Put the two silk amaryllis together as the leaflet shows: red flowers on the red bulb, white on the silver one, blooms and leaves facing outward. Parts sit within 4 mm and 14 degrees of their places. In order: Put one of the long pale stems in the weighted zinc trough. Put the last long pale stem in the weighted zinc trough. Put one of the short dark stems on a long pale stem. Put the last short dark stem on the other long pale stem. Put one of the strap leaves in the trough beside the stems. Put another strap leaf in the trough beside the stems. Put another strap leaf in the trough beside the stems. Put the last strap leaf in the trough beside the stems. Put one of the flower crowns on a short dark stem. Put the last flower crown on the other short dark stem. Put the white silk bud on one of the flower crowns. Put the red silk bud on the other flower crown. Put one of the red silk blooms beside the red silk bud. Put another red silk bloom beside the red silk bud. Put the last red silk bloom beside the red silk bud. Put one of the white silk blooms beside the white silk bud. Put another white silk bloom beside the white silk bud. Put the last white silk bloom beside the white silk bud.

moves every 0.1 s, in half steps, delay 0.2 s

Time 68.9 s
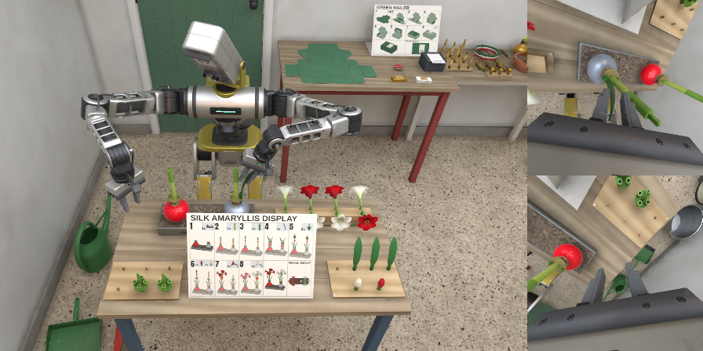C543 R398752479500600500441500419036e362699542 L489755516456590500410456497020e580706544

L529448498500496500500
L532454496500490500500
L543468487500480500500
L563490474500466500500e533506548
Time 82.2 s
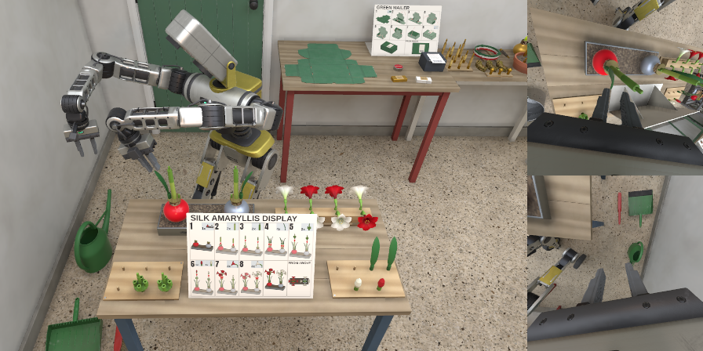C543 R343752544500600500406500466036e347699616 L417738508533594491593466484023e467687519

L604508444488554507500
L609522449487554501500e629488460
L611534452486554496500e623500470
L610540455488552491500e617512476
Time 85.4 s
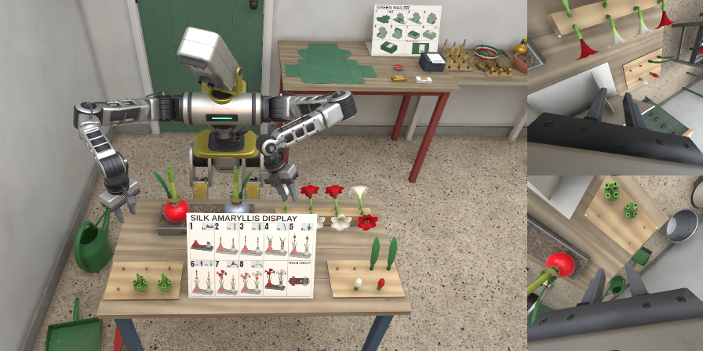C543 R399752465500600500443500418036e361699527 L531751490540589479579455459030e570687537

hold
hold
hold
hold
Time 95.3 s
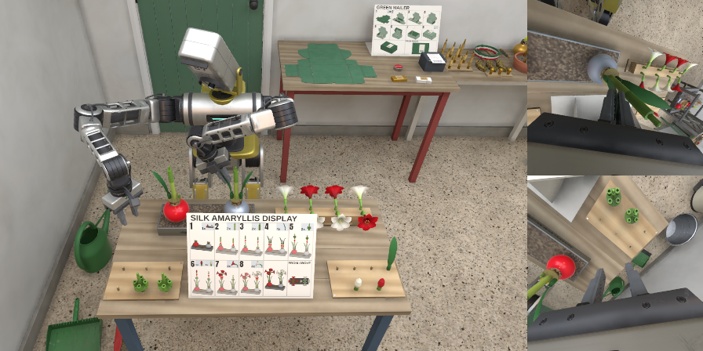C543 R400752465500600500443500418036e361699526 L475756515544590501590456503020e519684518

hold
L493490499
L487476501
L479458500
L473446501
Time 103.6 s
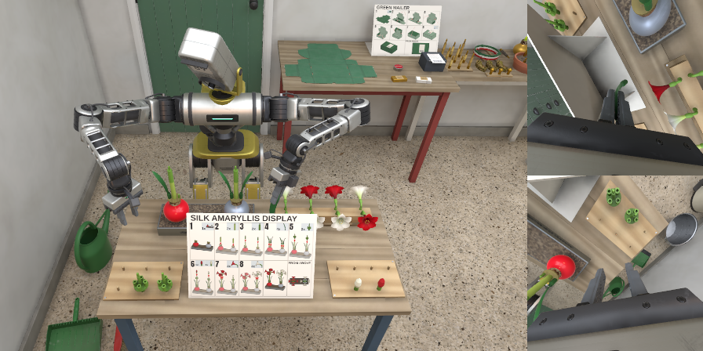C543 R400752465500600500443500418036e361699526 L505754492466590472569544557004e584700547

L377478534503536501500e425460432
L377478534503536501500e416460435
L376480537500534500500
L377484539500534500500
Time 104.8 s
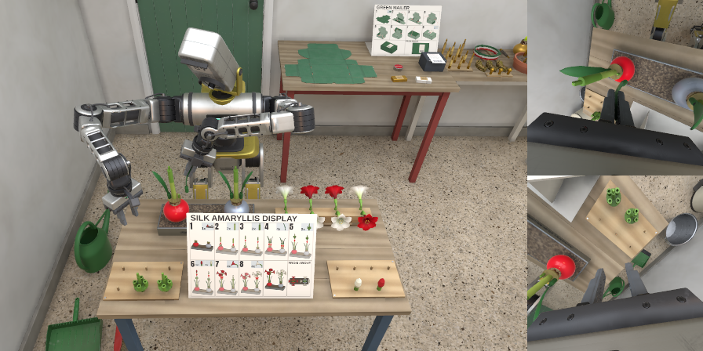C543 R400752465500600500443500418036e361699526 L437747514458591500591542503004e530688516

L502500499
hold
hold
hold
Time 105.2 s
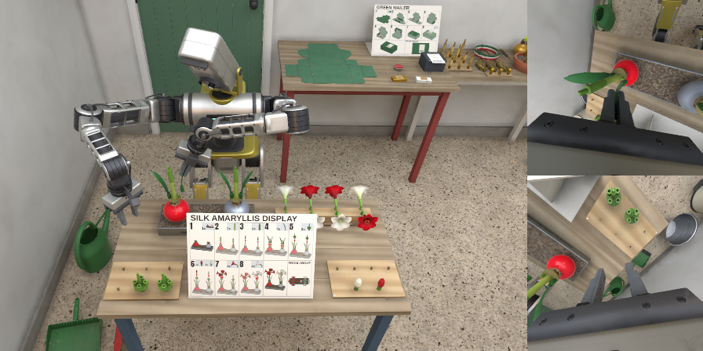C543 R400752465500600500443500418036e361699526 L435748514458591500591542502004e530688516

L490500499
L480502497
L478508498
L484516500
L493522499
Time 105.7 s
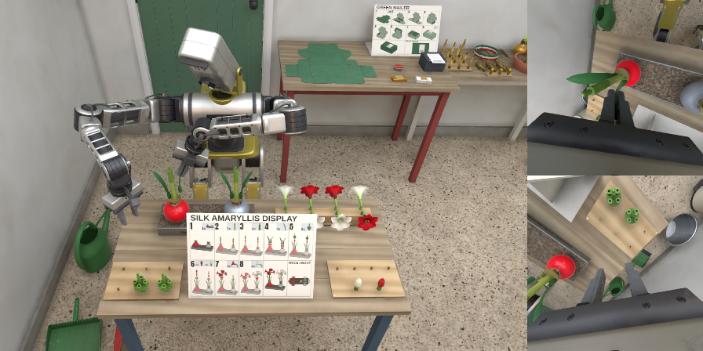C543 R400752465500600500443500418036e361699526 L431749514458591500591542502004e527688516

L498522501
L501522502
L500522500
L500520500502500499500
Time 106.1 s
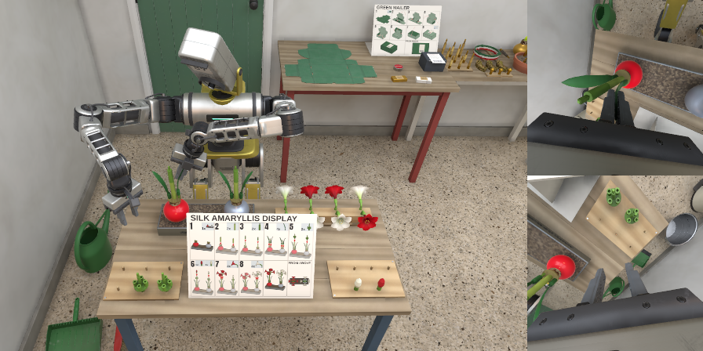C543 R400752465500600500443500418036e361699526 L431753514458591500591542502004e525690515

L500516500
L500508500
hold
L500500500
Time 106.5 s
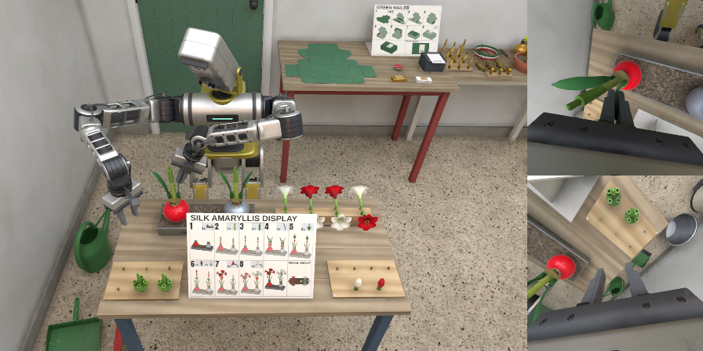C543 R400752465500600500443500418036e361699526 L431756514458591500591542503004e525692514

hold
R499500498500502500532 L500500500500500500516
R494504497500508500500
R484510493500518500500 L502498499
R466520485500532500500 L507486501
R450530475500544500500 L513470499
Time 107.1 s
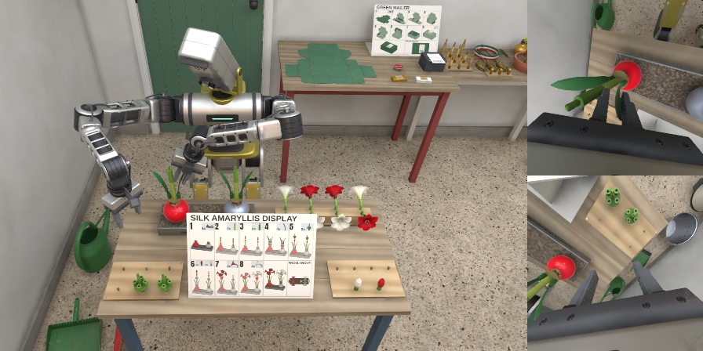C543 R399752464500600500440500420068e361700526 L431756514458591500591542503020e525692514

R442534470500550500500 L521454500
R445534471500548500500 L528444501e531476515
R459524479500536500500 L539444496501494497500e537468521
R476514490500524500500 L553448493501484493500
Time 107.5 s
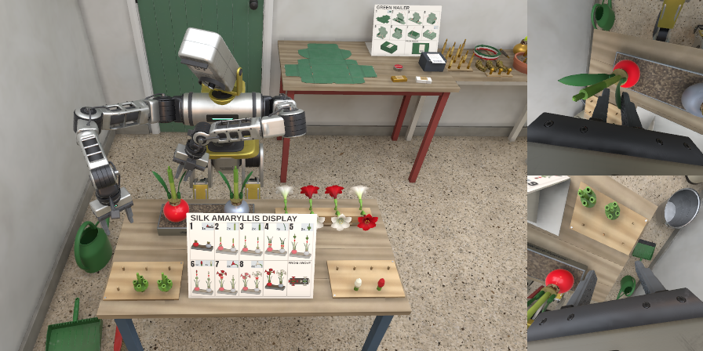C543 R388759459500600500418500443068e360703526 L434749514458591500591542503020e530688516

R491506496498514501500 L581458489500476488500
L607464486501472486500
L623468482503470485500
R502498499 L626472480503468485500e587488550
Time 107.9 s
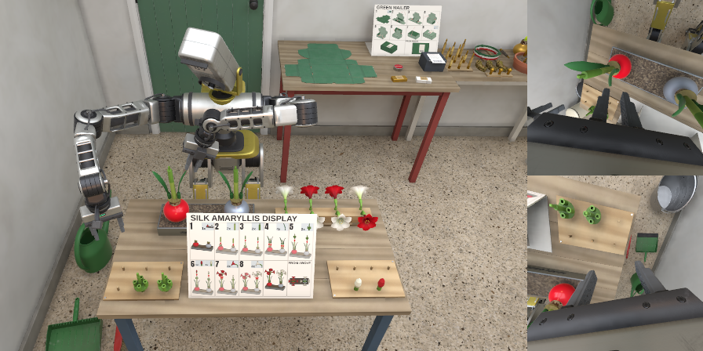C543 R384762457500600500410500457068e360704525 L448739512464593495592537514020e543682523

L629476481506468485500e585492554
L630478483506470485500e581500555
R500500500 L630478483506470485500
L630478483506470485500
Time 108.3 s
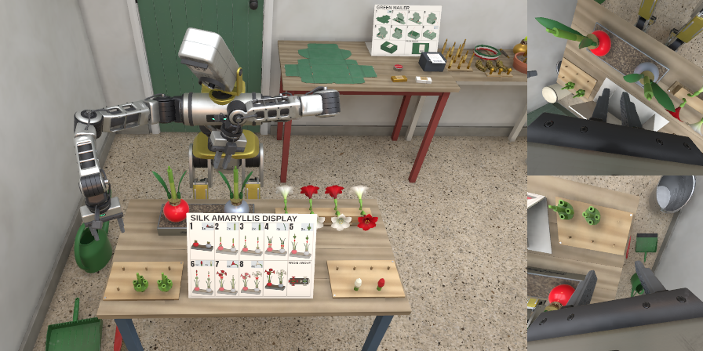C543 R384761457500600499410500457068e360704525 L475732509474596491589527536020e561681534

L630478483508470486500
L630480483508470486500e553518550
L630480483508468486500e546516550
L628480484509468488500e540520544
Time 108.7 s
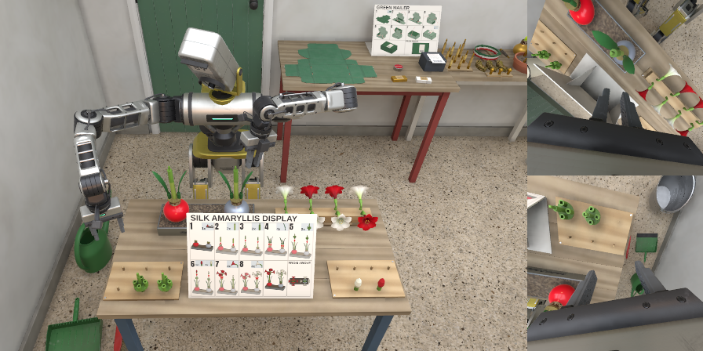C543 R384761457500600500410500457068e360704525 L503728505485599491581517556020e575685545

L619482484511468487500e530518534
L606484485511470487500e520512523
L579488490510474490500
L553492493507480492500
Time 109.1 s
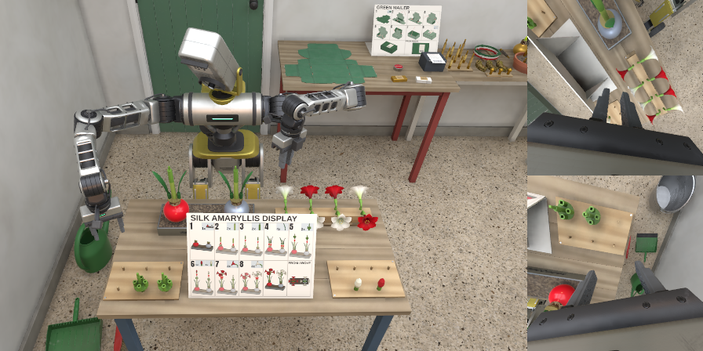C543 R384761457500600499410500457068e360704525 L531723502496600497565505576020e582689553

L528496496503488494500
hold
hold
hold
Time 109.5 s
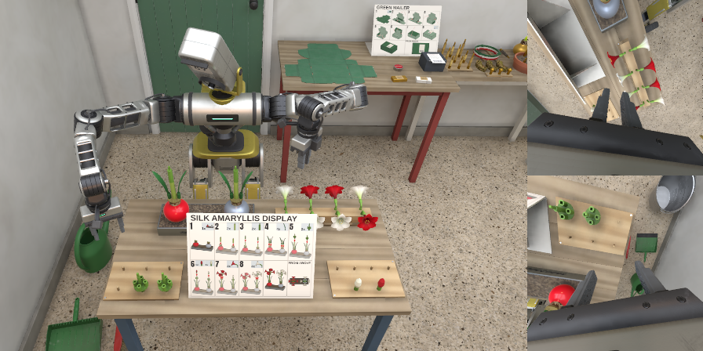C543 R384761457500600499410500457068e360704525 L538722501500600500558500582020e583689554

B499500504
B496500517
B491500535
R504498500 L504500503 B487499551
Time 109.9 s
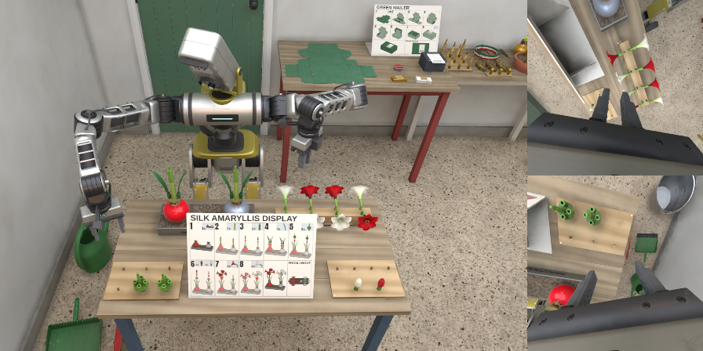C543 R386762456500600500410500456068e362704524 L540722503500600500556500583020e583689556

B485499561
R502500499500498500500 B484499563
L500500500500498500500 B485499559
B488500548
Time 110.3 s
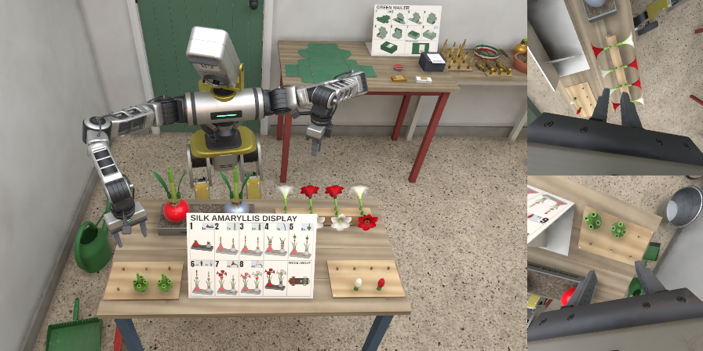C543 R413761450500600500421500439068e374704513 L555722526500600500539500592020e587689583

L499500498500500500500 B492500532
B497500514
R496500500500502500500 L498500497
hold
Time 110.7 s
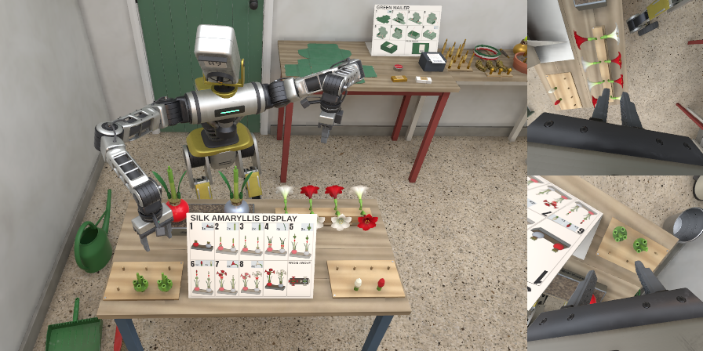C543 R425761449500600500426500432068e382704508 L560722536500600500531500595020e587689599

hold
hold
hold
hold
R501508497500508500500
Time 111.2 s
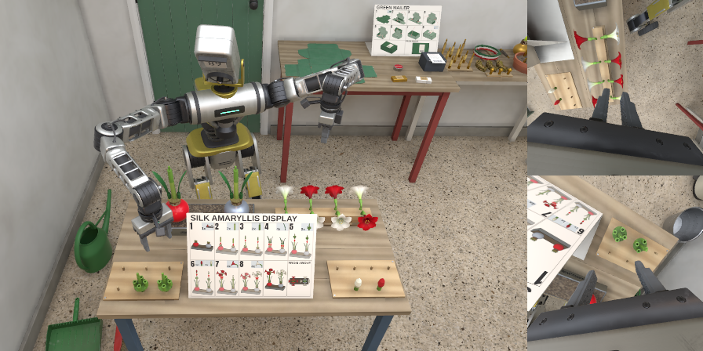C543 R424761449500600500425500433068e382704508 L559722535500600500532500595020e587689598

R501516493500518500500
R503534485500530500500
R503550477500540500500
R505570468500550500500
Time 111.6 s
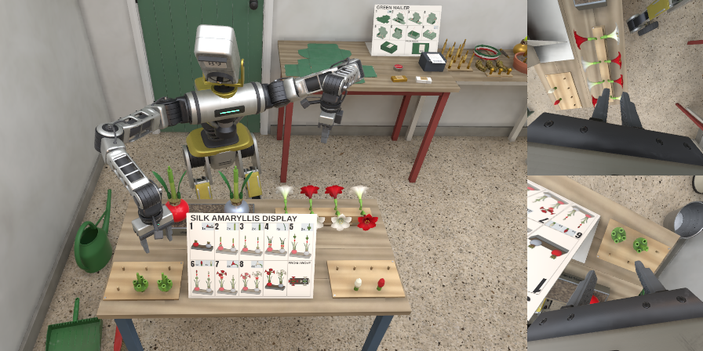C543 R424766447500600500416500446068e383705507 L559722535500600500532500595020e587689598

R506580465500556500500
R505578468500554500500
R505566472500546500500
R503546480500534500500
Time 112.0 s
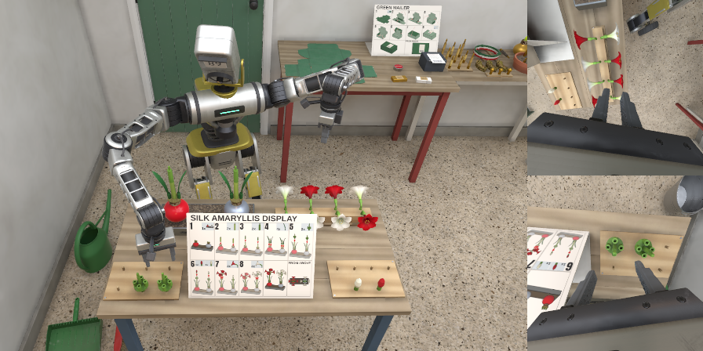C543 R425780441500600500402500478068e390712502 L559722535500600500532500595020e587689598

R503530489497524499500
R500514496497512499500
hold
hold
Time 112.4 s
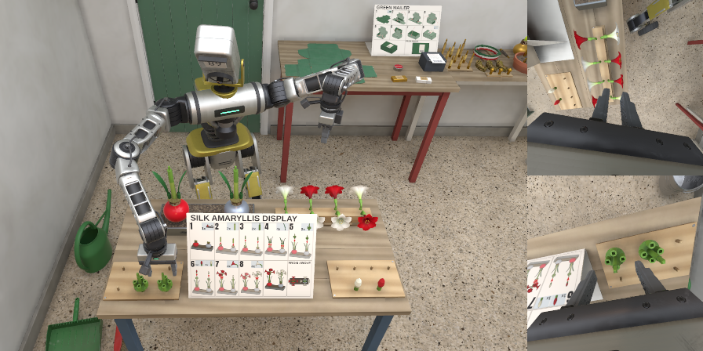C543 R426788438500600500400500497068e394717501 L559722535500600500532500595020e587689598

hold
R501512502
R501526502
R500544500
R499552498
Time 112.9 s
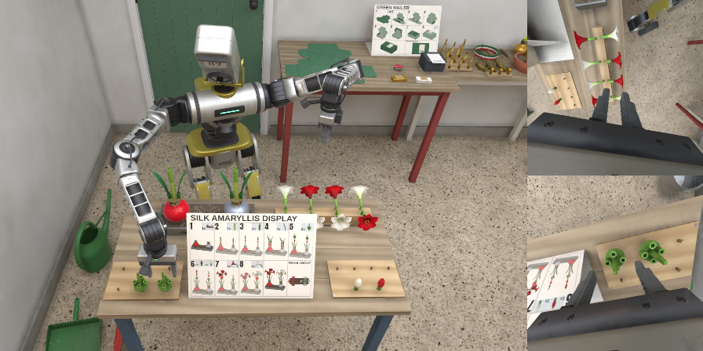C543 R426791438500600500400500497068e394718501 L559722535500600500532500595020e587689598

R500552500
R500542500
R500532500
R500524500
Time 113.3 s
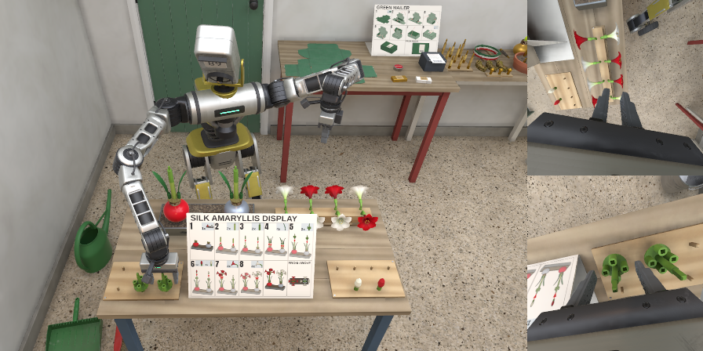C543 R425802438500600500400500497068e396723500 L559722535500600500532500595020e587689598

R500518500
R500512500
hold
R500502500
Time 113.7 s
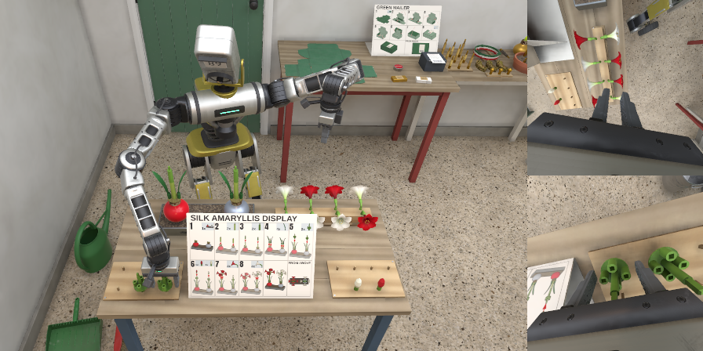C543 R425805438500600500400500497068e397726500 L559722535500600500532500595020e587689598

R500500500501500502460
R500500500501500502460
R500500500500500500460
R500500500500500500490
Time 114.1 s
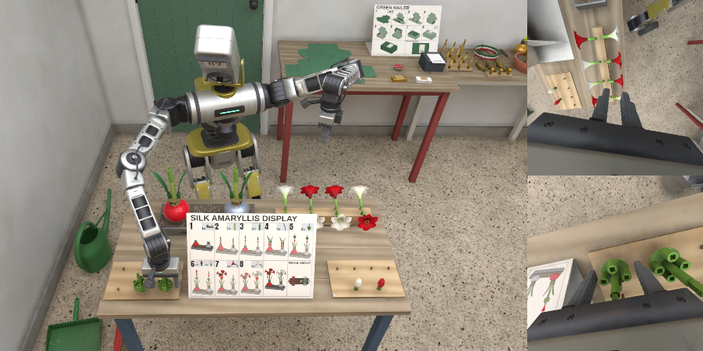C543 R426805438499600500400499497047e398726500 L559722535500600500531500595020e587689598

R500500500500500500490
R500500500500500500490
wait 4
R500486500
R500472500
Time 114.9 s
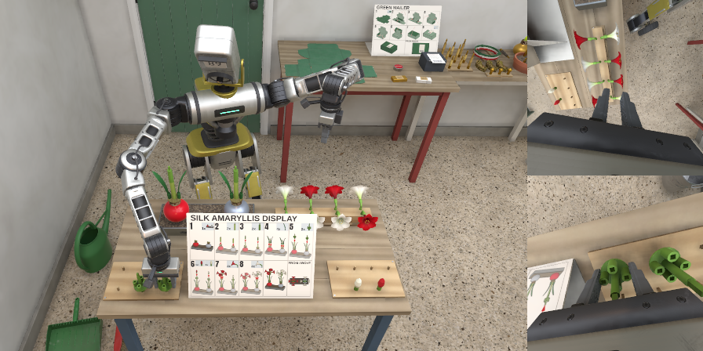C543 R426805438500600500400500497047e397726500 L559722535500600500532500595020e587689598

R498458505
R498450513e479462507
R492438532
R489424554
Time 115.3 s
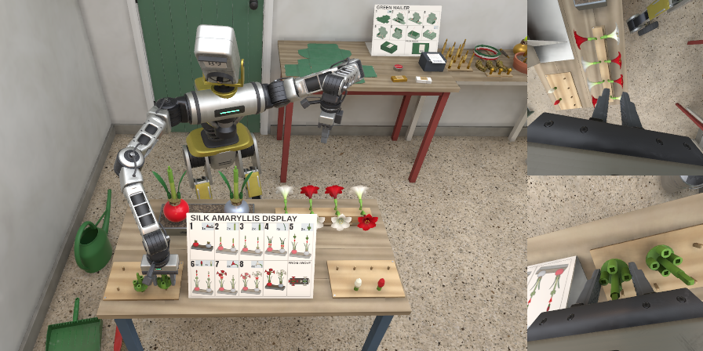C543 R425797439500600500400500497048e394720501 L559722535500600500531500595020e587689598

R484414573
R482408583
R479408590
R478410592
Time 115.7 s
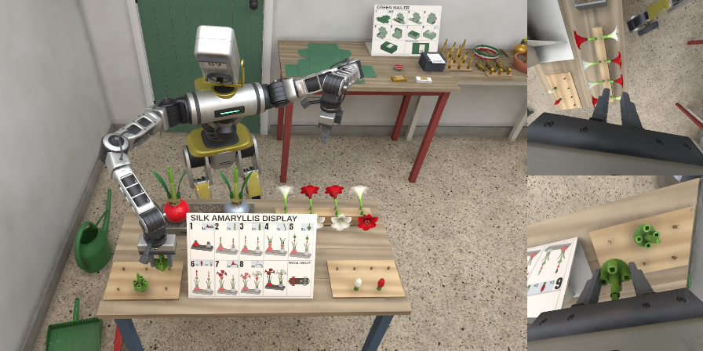C543 R423782451500600499400500497047e378709509 L559722535500600500532500595020e587689598

R478412592
R479412594
R480414596
R482416599e456496552
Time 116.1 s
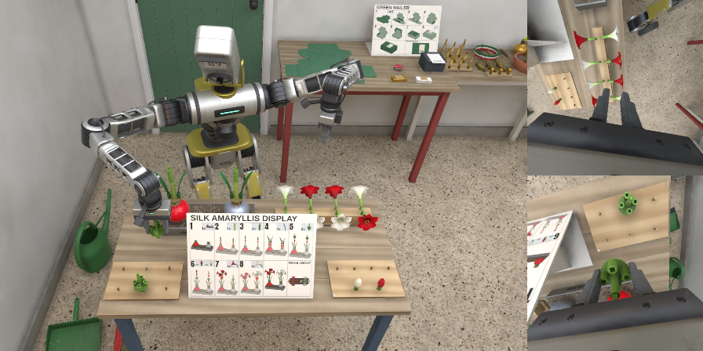C543 R418761473500600499400500497047e364706521 L559722535500600500532500595020e587689598

R488418601
R496420603
R507424604
R519428604
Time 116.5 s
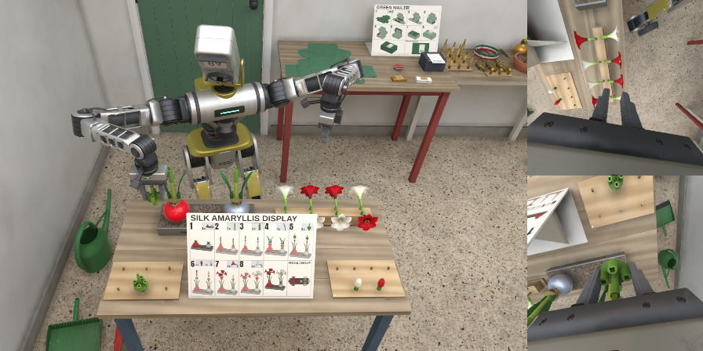C543 R415743494500600499400500497047e355706531 L559722535500600500531500595020e587689598

R528436596
R536448585
R535466563e517460497
R528480542e513466499
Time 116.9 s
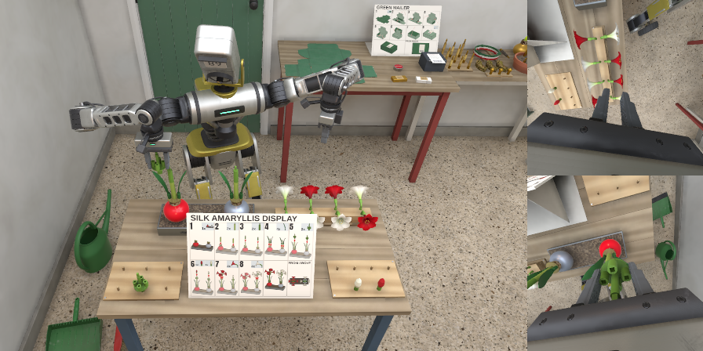C543 R420730514500600499400499497047e356701533 L559722535500600500531500595020e587689598

R516492521
hold
R501500502
hold
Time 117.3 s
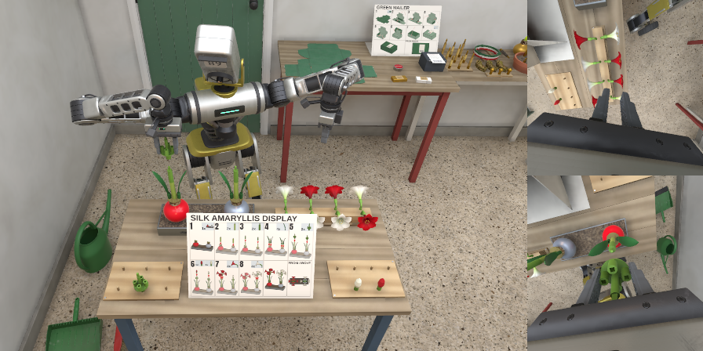C543 R424728520499600500400499497047e357697533 L559722535500600500532500595020e587689598

R501498497
R501500486
R500502475
R501508472
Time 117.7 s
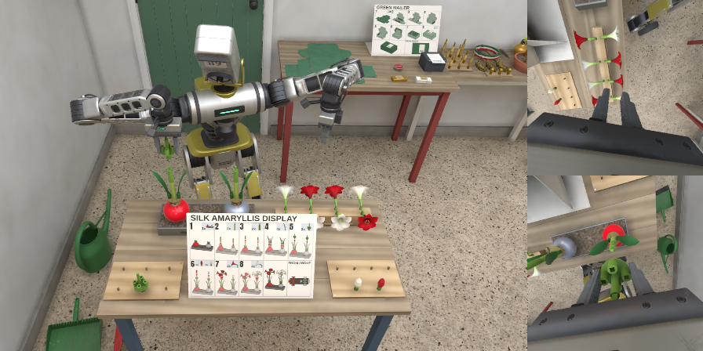C543 R424728518500600500400500497047e358696533 L559722535500600500532500595020e587689598

R501514477
R501520486
R500522496
R500524500
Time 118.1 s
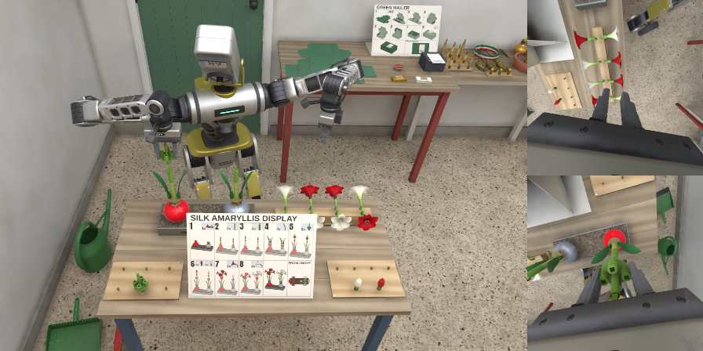C543 R424731514500600500400500497047e358698531 L559722535500600500531500595020e587689598

R500524500
R500522500
R500518500
hold
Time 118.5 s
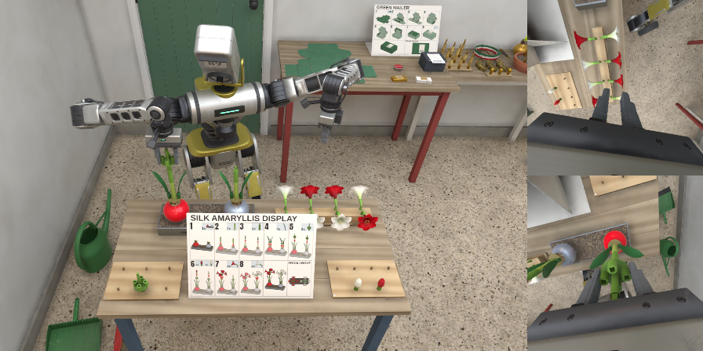C543 R424735514500600500400500497047e357700531 L559722535500600500531500595020e587689598

hold
R500500500
hold
R500500500500500500517
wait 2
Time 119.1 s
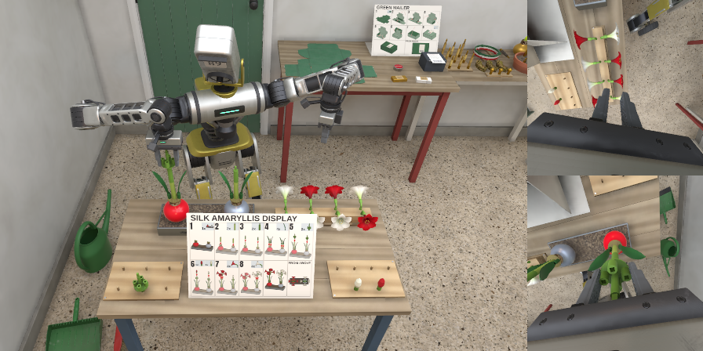C543 R424736514500600500400500497055e357700531 L559722535500600500531500595020e587689598

hold
R500498500
R500484500
R500468500
R499454498
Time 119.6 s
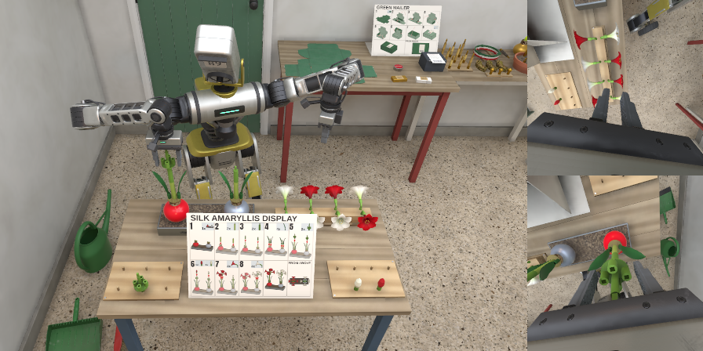C543 R424736514500600500400500497064e357700531 L559722535500600500532500595020e587689598

R499450494
R495468478
R490496457500500500504e503496498
R484528434
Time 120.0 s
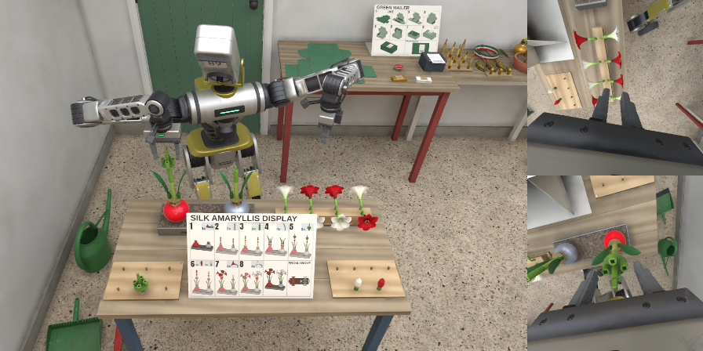C543 R424727513500600500400500497064e359697531 L559722535500600500532500595020e587689598

R479550418
R475568406
R475576402
R478574407
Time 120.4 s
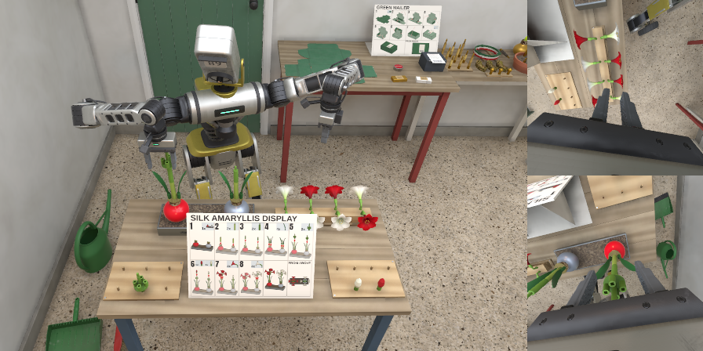C543 R420733498500600500400500497068e359700528 L559722535500600500532500595020e587689598

R479566418
R484550438
R488534458
R495516478
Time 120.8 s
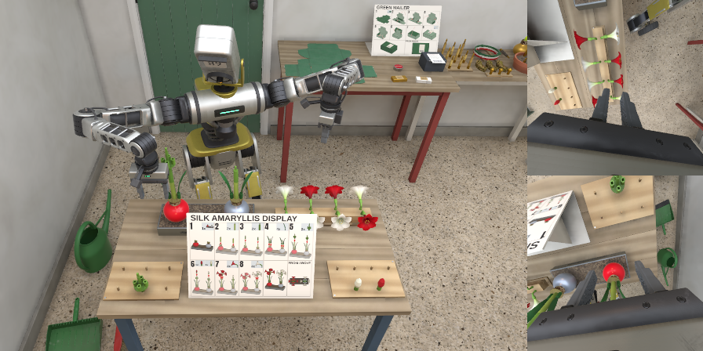C543 R416748480500600501400500497068e361704524 L559722535500600500532500595020e587689598

hold
R502500499
hold
R500502500 L500502500
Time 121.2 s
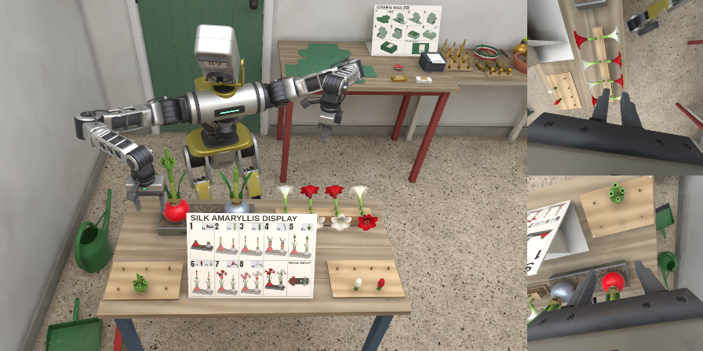C543 R415751476500600500400500497068e362704524 L559722535500600500531500595020e587689598

R500510500e501504502 L500510500e500512500
R500526500e501520502 L500526500e500528500
R500542500e501536502 L500542500e500540500
R500548500e500544500 L500548500e500544500
R500544500e500544500 L500544500e500544500
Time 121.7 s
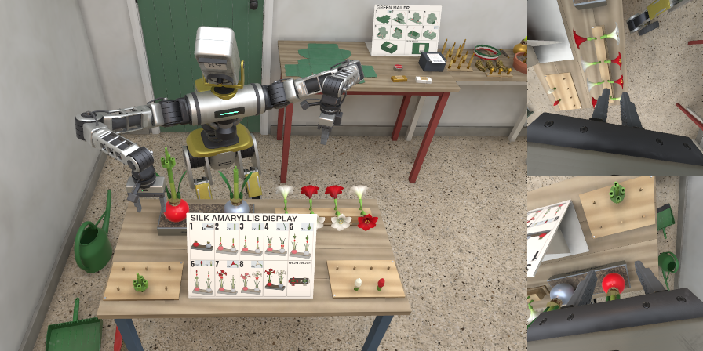C543 R415756476500600500400500497068e362708524 L559727535500600500532500595020e587694598

R500532500e500536500 L500530500e499536498
Re502518499 L500514500
hold
hold
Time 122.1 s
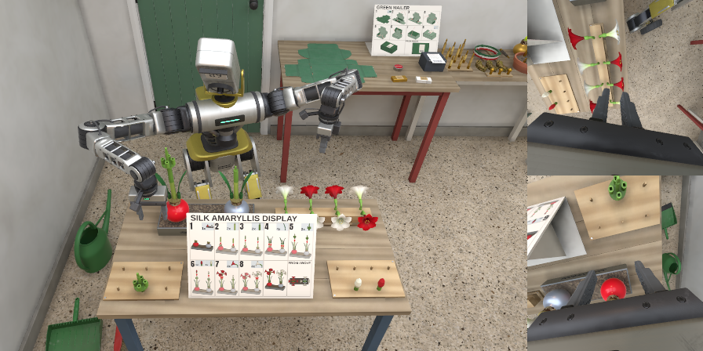C543 R415763476500600500400500497068e362716524 L559734535500600500531500595020e587701598

hold
hold
R499504498500510500500
R498506492500520500500
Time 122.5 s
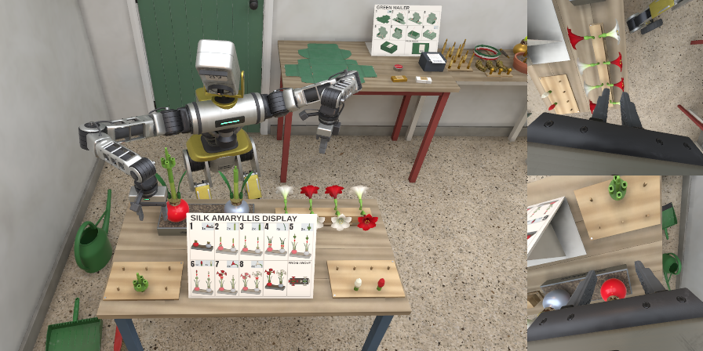C543 R415763476500600500400500498068e362715524 L559734535500600500532500595020e587701598

R495512478500534500500
R491520464500548500500
R487530452500558500500
R484534443500564500500
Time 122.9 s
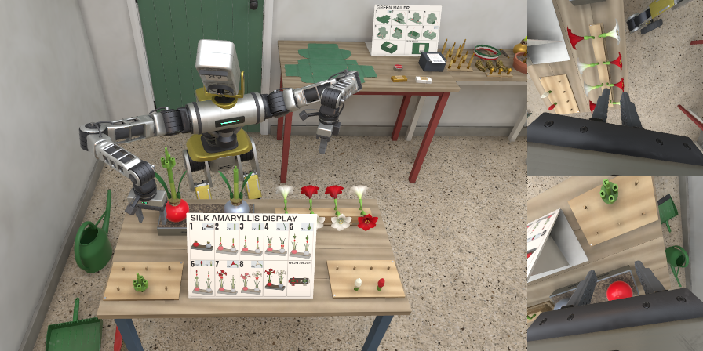C543 R414766471500600500402500521068e363716522 L559734536500600500532500595020e587701598

R485538435500568500500
R485540433500568500500e534500470
R484540434500568500500e536500471
R483540432498568501500
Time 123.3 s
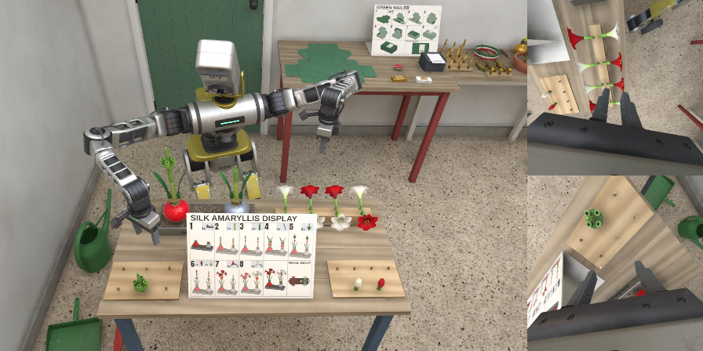C543 R411774458500600501424499565068e369716516 L559734535500600500532500595020e587701598

R484540434498568501500
R484540438498566501500
R487538448498562501500
R490534457498554501500
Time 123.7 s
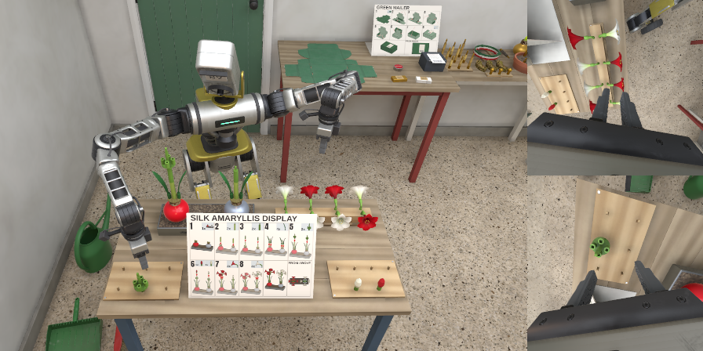C543 R407782444500600501464499593068e378719509 L559734535500600500532500595020e587702598

R493524472497540499500
R497516486499526498500
R497508495500514500500
hold
